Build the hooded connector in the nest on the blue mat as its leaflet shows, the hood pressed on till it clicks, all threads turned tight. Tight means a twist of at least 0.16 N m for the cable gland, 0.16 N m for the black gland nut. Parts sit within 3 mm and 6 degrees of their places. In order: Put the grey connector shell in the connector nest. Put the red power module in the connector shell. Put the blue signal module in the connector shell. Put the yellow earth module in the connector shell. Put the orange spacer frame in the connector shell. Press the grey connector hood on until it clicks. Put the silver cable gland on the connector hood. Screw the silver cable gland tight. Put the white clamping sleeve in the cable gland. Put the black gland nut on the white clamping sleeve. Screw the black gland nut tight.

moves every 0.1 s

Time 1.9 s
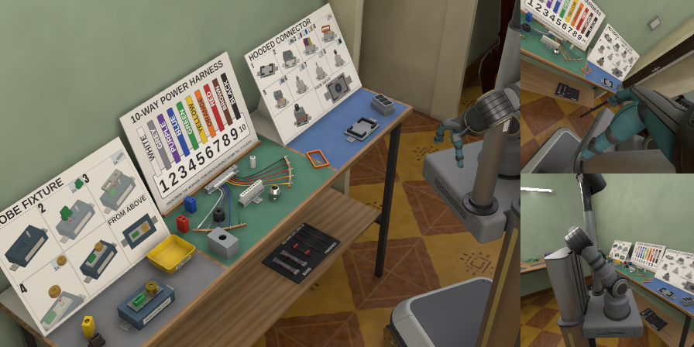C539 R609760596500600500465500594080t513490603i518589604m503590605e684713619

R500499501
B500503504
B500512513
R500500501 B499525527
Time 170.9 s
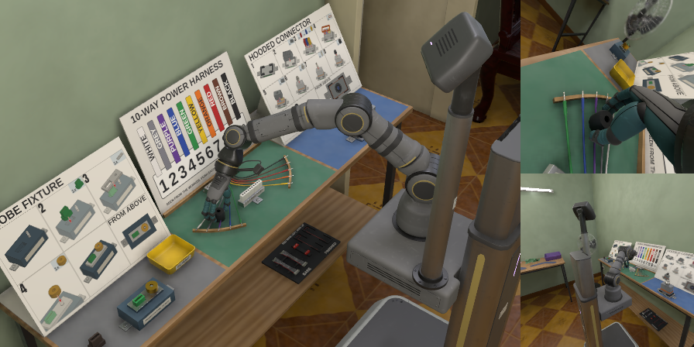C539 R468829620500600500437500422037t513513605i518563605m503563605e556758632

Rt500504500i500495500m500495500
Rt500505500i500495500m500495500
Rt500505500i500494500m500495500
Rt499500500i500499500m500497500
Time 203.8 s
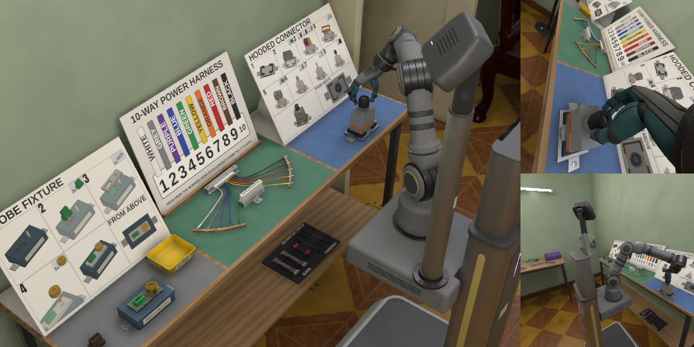C539 R574805717500600501401501485037t513514605i518565606m503564605e595742650

R501501500499468500500
R501500500
hold
hold
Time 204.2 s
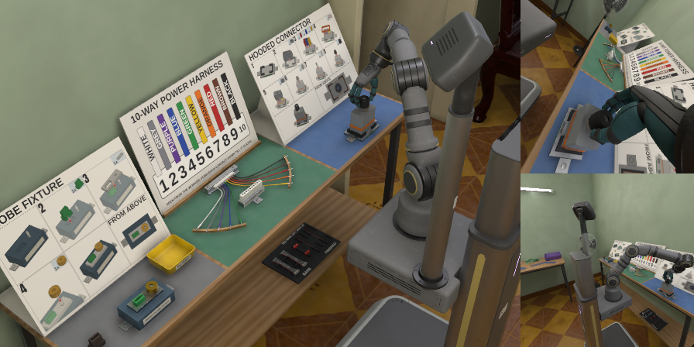C539 R575805717500600500413500451037t513514605i518565606m503564605e594746656

R500500500
Rt500504500i500496500m500497500
Rt500506500i500494500m500495500
R500500500500501500500t500506500i500494500m500495500
R500500500500503500500t500506500i500493500m500495500
R500500500500509500500t500500499i500498500m500495500
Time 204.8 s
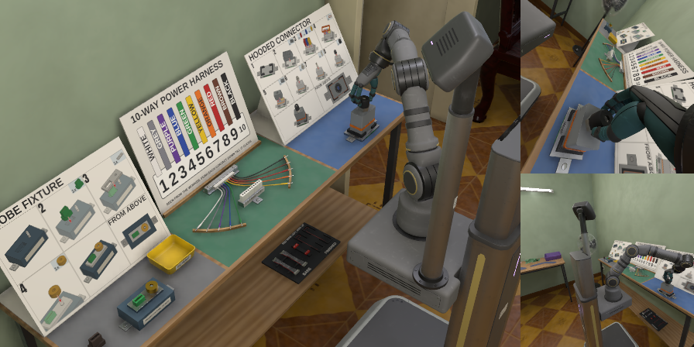C539 R575805717500600500413500451029t513518605i518560606m503560605e594746656

R499500500500527500500t500507498i499494498m500498499
R499500501500545500500t502519495i499488496m500495498
R500499500500558500500t504530490i499481494m500492497
R500499500500562500500t503525493i499485496m500494498
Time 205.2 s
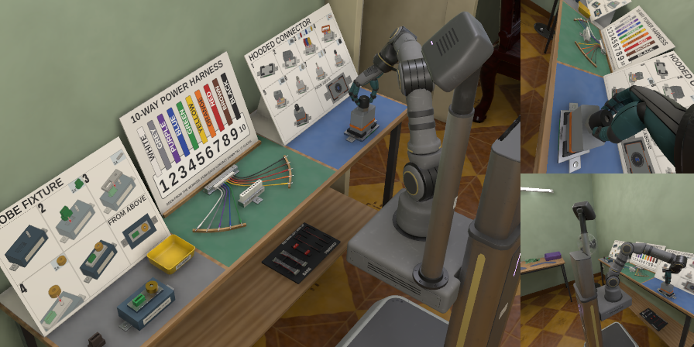C539 R575806717500600500401500486027t512519604i518559605m503558605e596740646

R499499500500563500500t504525492i499484495m501493498
R499499501500562500500t504528490i499481494m501492497
R500500501500558500500t505530488i499480493m501491496
R500500501500553500500
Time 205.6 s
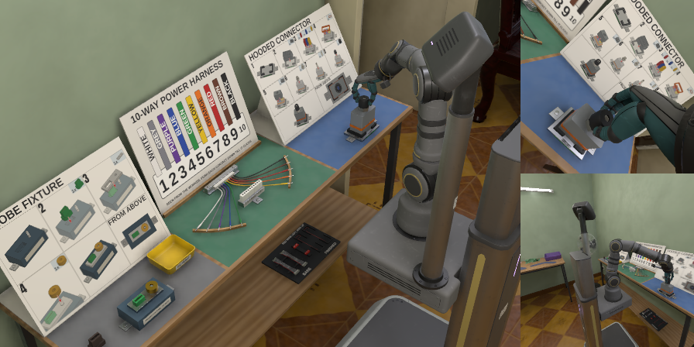C539 R575806717500600499425501566025t511520604i519559605m504558605e603735629

R499499501501549500500
R499499501501547499500t506529489i497479493
R498499501501545499500
R499499501500545499500
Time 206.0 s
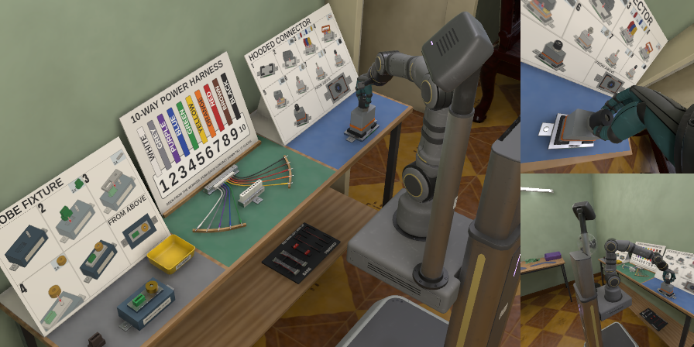C539 R575806717500600499474501597026t512520604i517559605m504559605e606734622

R499499502500544499500
R500499502501539499500
R500499502501531499500
R500499502501523499500
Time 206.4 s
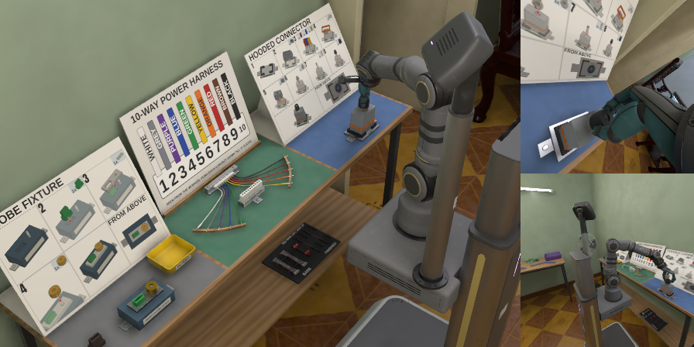C539 R574806717499600500522501598026t512520604i517559605m504558605e603734624

R500499502500520499500
R500499501500518499500t505526491i500481494m500492498
R500499501500518499500t505523493i500483495m500493498
R500499501500516499500t505525491i500482494m500492497
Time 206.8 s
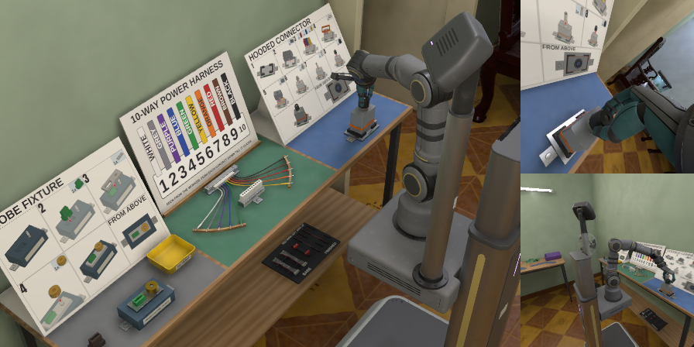C539 R574806718499600500544500590026t512520604i518559606m503559605e601735627

R500499501500512500500t506528490i499480494m500491497
R500499501500509500500t507530489i499479493m500490497
R501499501500507500500
R501499501500506500500
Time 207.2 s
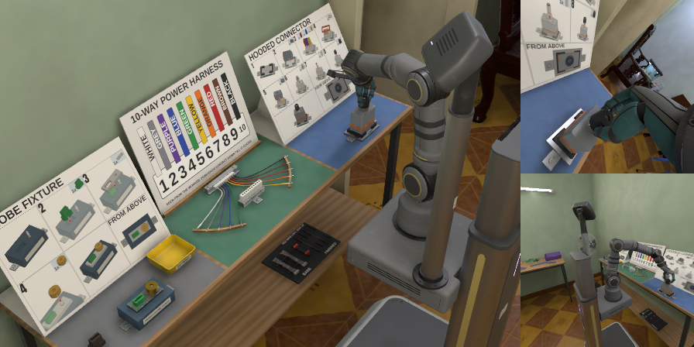C539 R574806718499600500555500583026t510520604i518558606m503559605e599735629

R500499501500506500500t509530489
R500499500500506500500
R500499500500507499500
R500499500500507500500
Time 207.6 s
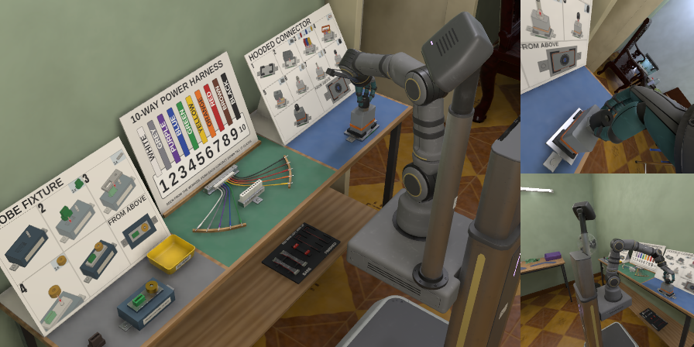C539 R574806718500600500561500579026t510520604i519558606m503559605e598735630

R500499501500507500500
R500499501500507500500t511530488m501490496
R500499501500507500500
R500500500500500500500
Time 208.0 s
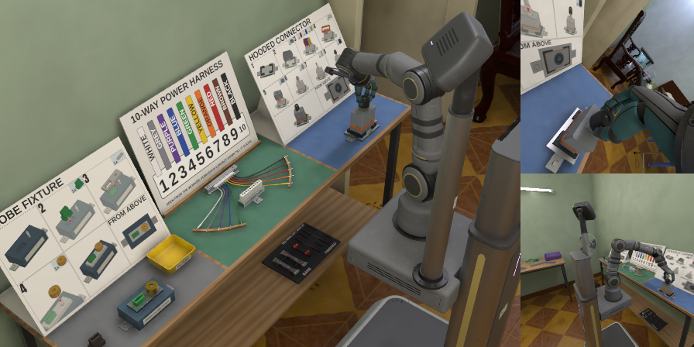C539 R574806718500600500567500574026t510520604i519558606m504559605e597736632

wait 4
Rt511529489i498481493
R500499501500500500500t506514497i499490498m500495499
Rt499500500i501500500m500500501
Rt500499500i500501500m500501500
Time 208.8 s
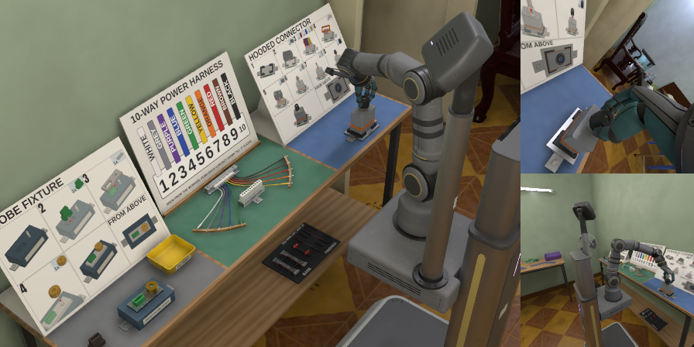C539 R575806718499600500565500576027t510519605i519559606m504559606e598735631

R500497501500501500500t500499500i500502500m500502500
R500488501t501499500i499502500m500502500
R500475499500500500500t501498500i500503500m500503500
R502461494500494500500t502491499i500508499m500508499
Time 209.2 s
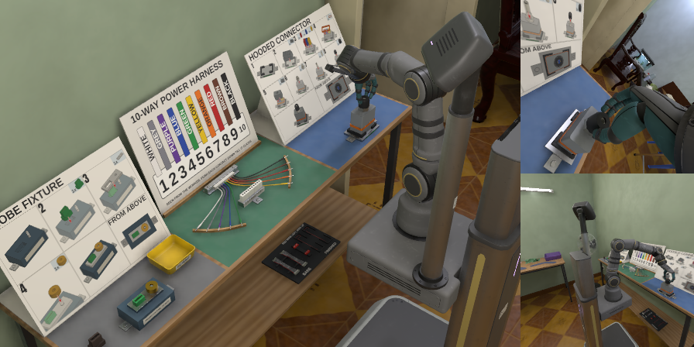C539 R575802718500600501565500576032t510517605i519562606m504562606e598735630

R503451487500487500500t502487499i499512499m500513499
R507452478499477500500t502485500i499516500m500517500
R509459471499470499500t501488500i499513500m500513500
R510472469499468499500m500507500
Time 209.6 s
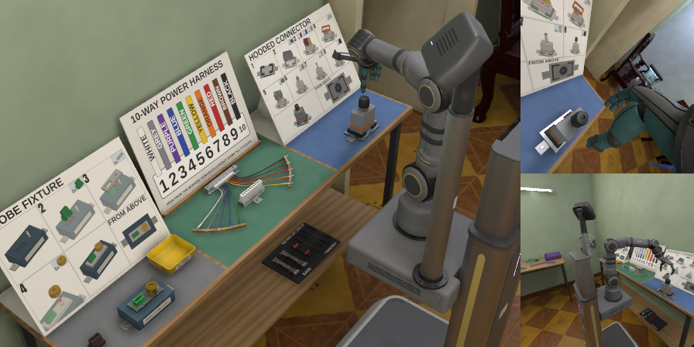C539 R577786711499600500545500589064t512501604i518578606m504578605e607734618

R508482471500469499500
R506493478500476500500
R504500484500483500500
R502503492499491500500
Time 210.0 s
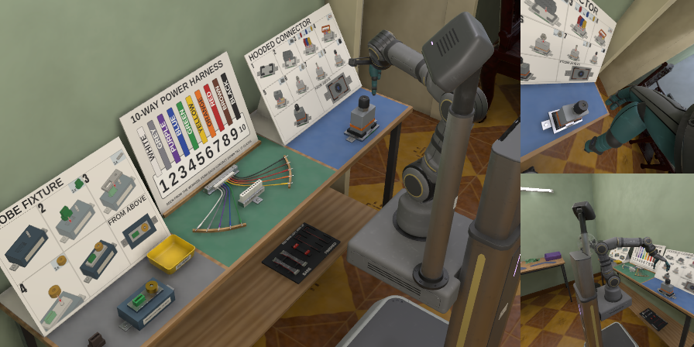C539 R579781702500600501515499599070t512498604i518581605m504580605e616736607

R501502497
hold
hold
hold
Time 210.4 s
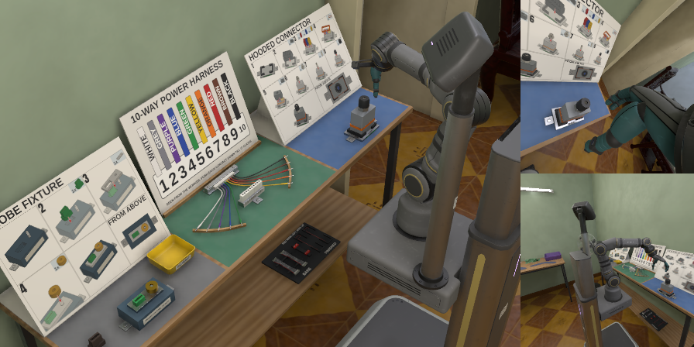C539 R580782701500600500512500599070t512498604i518581605m504580605e617737606

hold
hold
hold
hold
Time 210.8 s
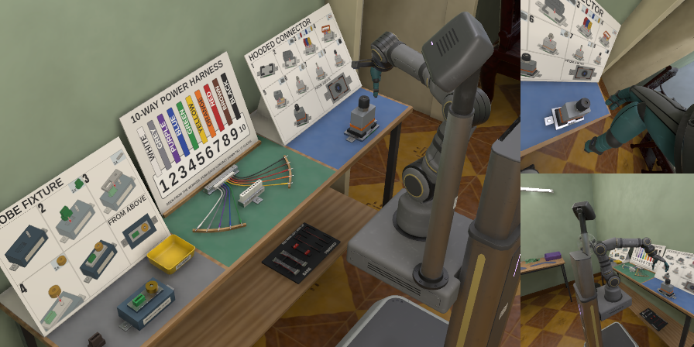C539 R580782701500600500512500599070t512498604i518581605m504580605e617737606

hold
hold
hold
hold
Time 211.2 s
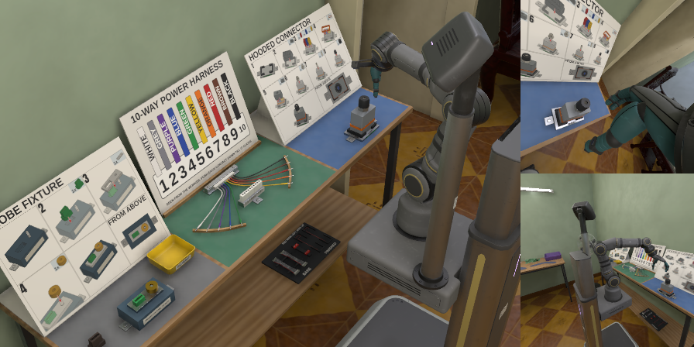C539 R580782701500600500512500599070t512498604i518581605m504580605e617737606

done
